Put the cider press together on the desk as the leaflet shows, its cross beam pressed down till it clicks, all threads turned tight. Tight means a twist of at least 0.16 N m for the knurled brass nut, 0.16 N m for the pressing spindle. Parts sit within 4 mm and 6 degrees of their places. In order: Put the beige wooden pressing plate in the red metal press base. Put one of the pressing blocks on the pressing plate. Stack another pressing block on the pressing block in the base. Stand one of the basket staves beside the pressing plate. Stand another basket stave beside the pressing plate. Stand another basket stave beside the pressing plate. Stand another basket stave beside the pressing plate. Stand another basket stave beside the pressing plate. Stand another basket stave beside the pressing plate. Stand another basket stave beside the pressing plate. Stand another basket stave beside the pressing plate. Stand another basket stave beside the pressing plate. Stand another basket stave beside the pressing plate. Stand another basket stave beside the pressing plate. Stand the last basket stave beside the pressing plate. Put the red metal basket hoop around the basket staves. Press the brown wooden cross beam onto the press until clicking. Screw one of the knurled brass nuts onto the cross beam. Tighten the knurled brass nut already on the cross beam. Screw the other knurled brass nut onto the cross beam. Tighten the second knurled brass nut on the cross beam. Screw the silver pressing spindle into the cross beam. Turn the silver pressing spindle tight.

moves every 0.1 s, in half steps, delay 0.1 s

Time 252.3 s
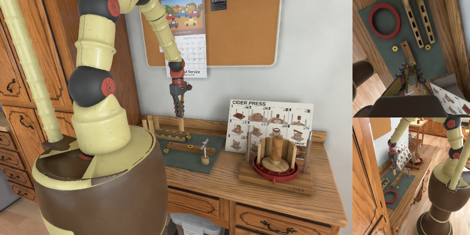C524 R497616528500600501570499572011e467468466

R556476402499516498500
R558476401499518498500
R557476399497518499500
R558476401497516499500
R562476403499516498500
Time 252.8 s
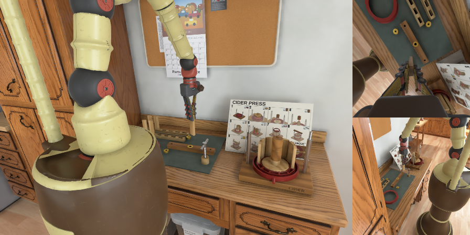C524 R512611502500600501580499560011e473459451

R565478406499516498500
R566478407497516499500
R569476411497518499500
R574476415499518498500
R578476419499516498500
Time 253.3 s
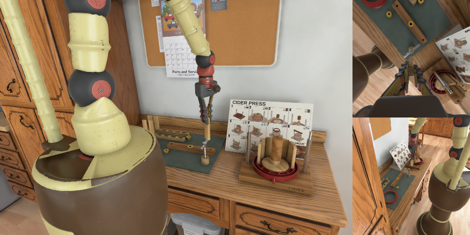C524 R529605478500600501588499547011e479454436

R582476424497516499500
R591476434497518499500
R597478445499518498500
R604480459499516498500
R609484473499516498500
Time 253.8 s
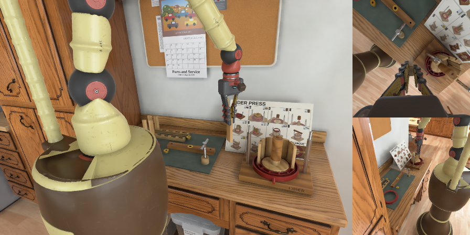C524 R550600461500600501594500534011e488454426

R609498485499516498500
R603518491499516498500
R587546494499516498500
R569570496501516497500
R546588497501514497500
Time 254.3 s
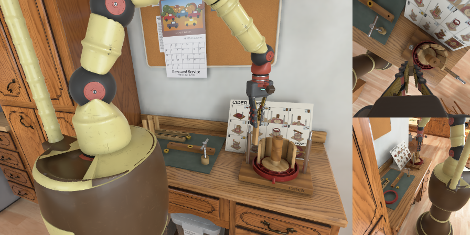C524 R579606457499600500598501518011e505465426

R528592496500512496500
R513584499
R503568501501502497500
R498546501
R496528500
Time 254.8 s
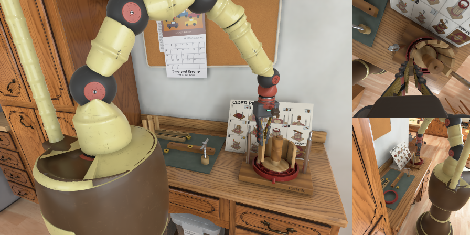C524 R585627456500600500599500511011e517481429

R498512501
R497504499
R497500499
hold
hold
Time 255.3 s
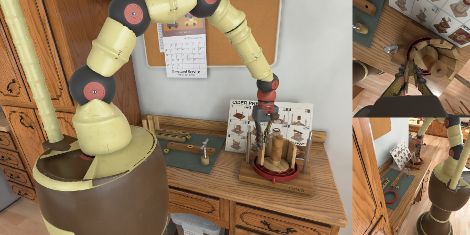C524 R585631456500600500599500511011e519484430

hold
hold
hold
R494496502
hold
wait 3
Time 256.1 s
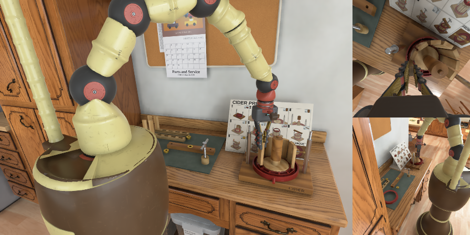C524 R585631457500600500599500511011e519484430

R498498497
R498502497
R496506498
R497508499
R497508499
R497508499
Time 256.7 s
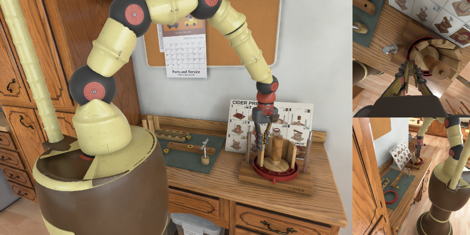C524 R585633456500600500599500511011e519485430

R496508498
R496508498
R496508498
R497508499
R497508499
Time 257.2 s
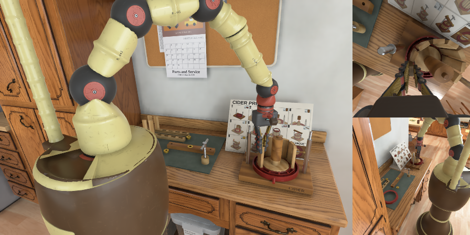C524 R585636456500600501599500511011e520487430

R497508499
R497506499
hold
R497496499
hold
hold
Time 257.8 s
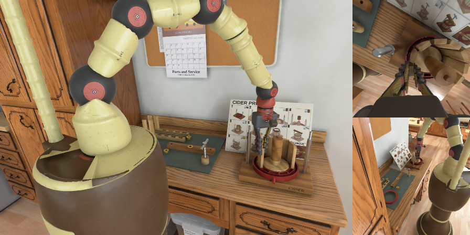C524 R585638456500600500599500511011e521489431

hold
hold
hold
R496496498500500500511
hold
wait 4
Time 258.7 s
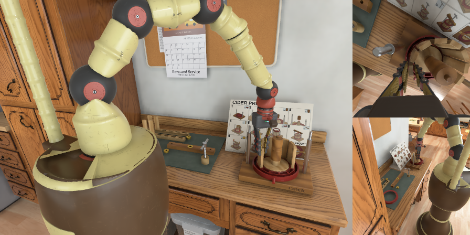C524 R585638456500600500599500511022e521489430

R497492499
R497476499
R496460500500500500506
R488450500
R470452498500498500500
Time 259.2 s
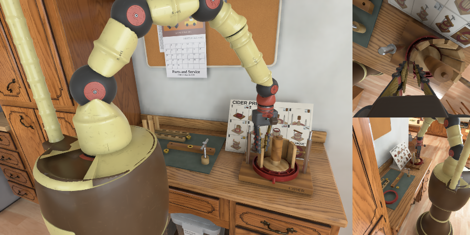C524 R585634456500600500599500511022e520486430

R444464498500494500500
R417480496500488500500
R398494497500484500500
R390496499500484500500
R387498506498484501500
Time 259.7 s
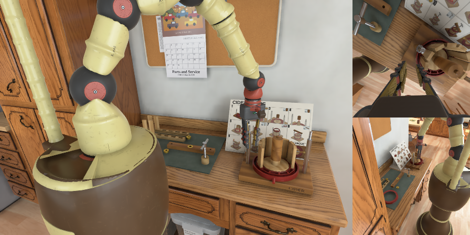C524 R569627456501600500598499519028e510474429

R390498514498482501500
R392500529499482503500
R397500543501482502500
R403500553501484502500
R409498561500484500500
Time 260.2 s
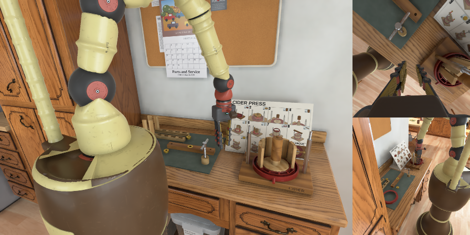C524 R541628462501600500594499534028e496467435

R413500568499482503500
R416500573501482502500
R419500578501482502500
R424498582501482502500
R429498586501484502500
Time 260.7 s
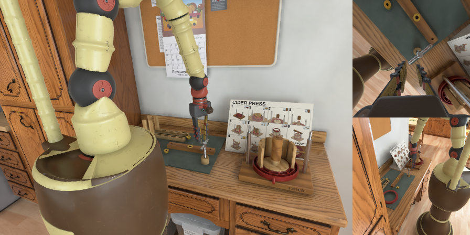C524 R518629480501600499587499549028e484466446

R432500587501484502500
R432500587501482502500
R433500588502482503500
R433500588502484503500
R433500588503484501500
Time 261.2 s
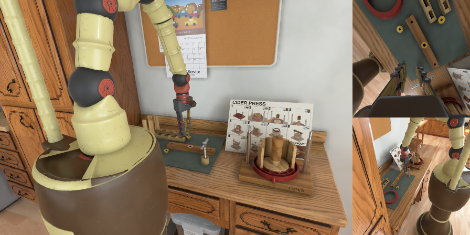C524 R499629503501600499578500562028e472468460

R433500588503482501500
R435500587501482502500
R436500589501482502500
R436498589502484503500
R435498587502484503500
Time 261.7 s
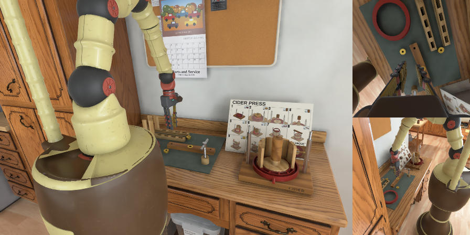C524 R481630527501600499568500574028e461474472

R435498587503482501500
R433500588503482501500
R435500587501482502500
R435500587501482502500
R435498587503484501500
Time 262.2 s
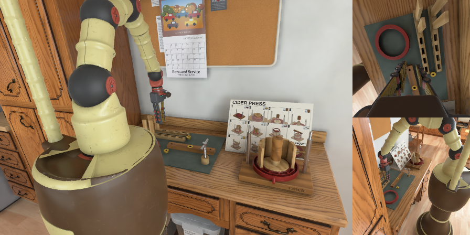C524 R464631550501600499555500583028e451482483

R436500582503484501500
R442502576503484501500
R452506562501486502500
R464510547502490503500
R480514525
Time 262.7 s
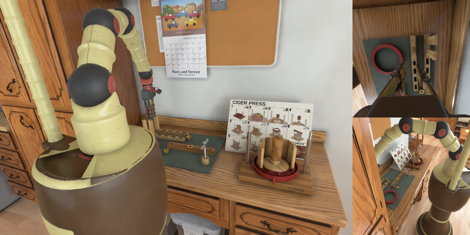C524 R447632572501600499542501591028e441493493

R492512510503498501500
R498506501
R499498498
hold
hold
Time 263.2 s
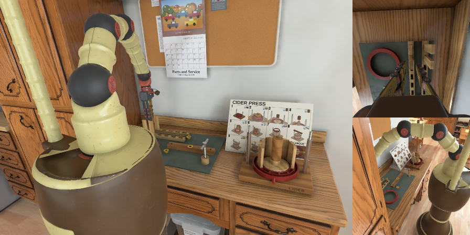C524 R444635576501600499540500592028e440497495

hold
hold
R504496495
R506496494
hold
hold
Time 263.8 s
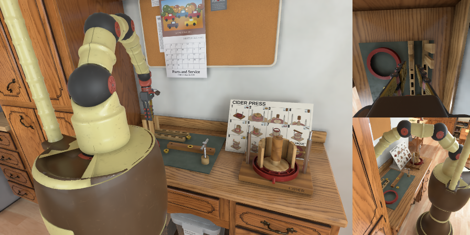C524 R445635575500600500540500592028e440497495

hold
R499510498
R496526498
R498538497
R501536497
R501526497503500501500
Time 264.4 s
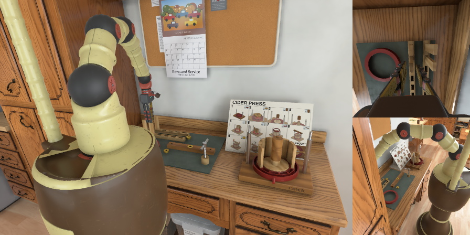C524 R444641576500600499540500592028e440501496

R500516496
R500504496
hold
R501496497
R502496499500500500479
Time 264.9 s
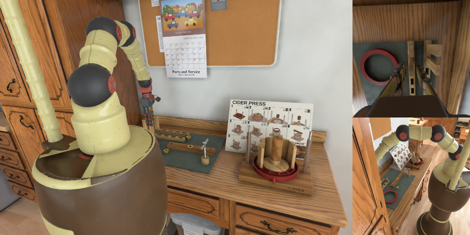C524 R444645576500600500540500592028e440504497

hold
hold
R501496494
hold
hold
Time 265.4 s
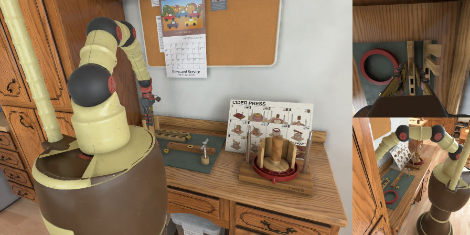C524 R444645576500600500540500592018e440504497

hold
hold
R501492497500500500496
R501478497
R501458497
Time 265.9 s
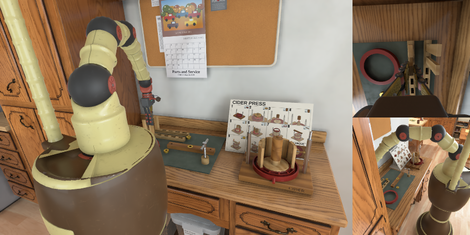C524 R445645576500600500540500592011e440504497

R503434493
R511420484
R529426464500504500500
R547442444500506500500
R559462426498508501500
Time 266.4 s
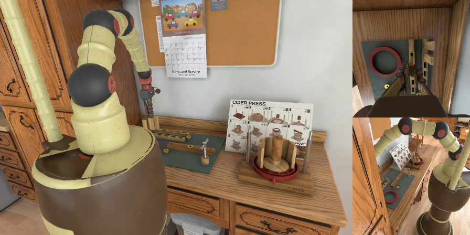C524 R447630572500600501541499591011e442491492

R569472418498508501500
R574478415497508499500
R574478415499508498500
R571478414499510498500
R571476414497510499500
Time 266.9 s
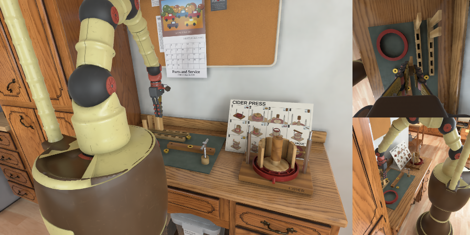C524 R465623552500600501548499588011e451477480

R572476413497508499500
R574478415500508500500
R574480415500508500500
R576478418499508498500
R576476418497508499500
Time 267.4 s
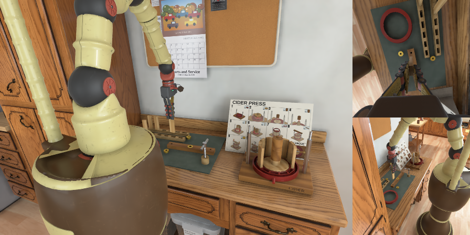C524 R484618530499600502555499584011e461467467

R577478420497510499500
R580478420499510498500
R581478422499508498500
R583478425499508498500
R583478425497508499500
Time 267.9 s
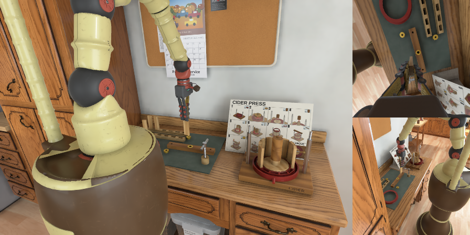C524 R505613509500600501561499579011e471460454

R584478427499510498500
R587478428499510498500
R588478429499508498500
R589478431499508498500
R588478434499508498500
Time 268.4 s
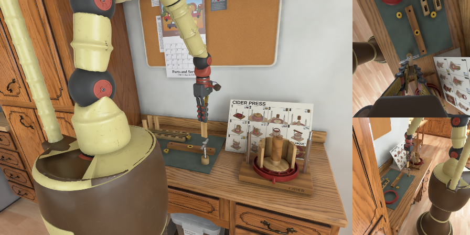C524 R527608490500600501567500574011e481457442

R589478435499508498500
R589478435499508498500
R592478436499510498500
R590478437499510498500
R591478439499508498500
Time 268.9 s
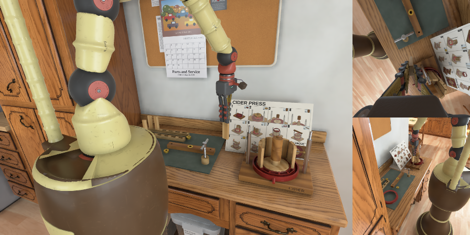C524 R551603472500600501573500569011e491458432

R591478439499508498500
R591478439499508498500
R587480439499508498500
R584484442499508498500
R570502450499508498500
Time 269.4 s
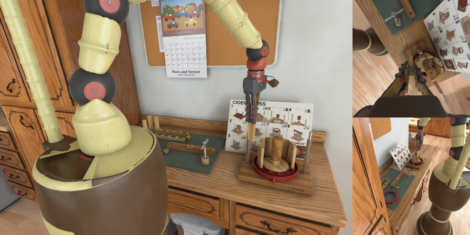C524 R576599456500600501578500563011e502461424

R554522463499506498500
R529554479
R511578491
R499596498
R496598500
